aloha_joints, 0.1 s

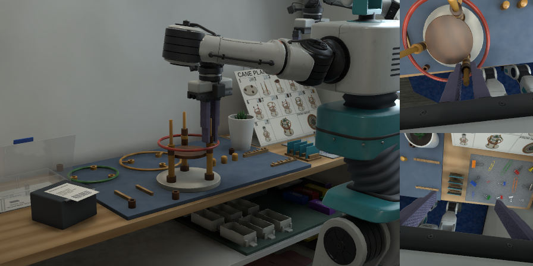R joints 116 46 -94 100 -69 102 -124, 435 -220 304, 0 0 -100, 0 -100 0, 128. L joints 115 69 -114 126 -84 84 -122, 358 289 153, 0 0 -100, 5 -100 0, 19. Torso joints 390. Base. Camera -804 1261 552, 75 -61 -25, -63 -78 0
[2.000, 1.200, -1.992, 2.203, -1.461, 1.463, -2.130, 0.15, 2.033, 0.808, -1.637, 1.754, -1.205, 1.773, -2.168, 1.00, 0.390, 0.000, 0.000, 0.000]

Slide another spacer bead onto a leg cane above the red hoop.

[2.000, 1.199, -1.992, 2.202, -1.461, 1.463, -2.130, 0.24, 2.032, 0.808, -1.637, 1.753, -1.205, 1.773, -2.168, 1.00, 0.390, 0.000, 0.000, 0.000]
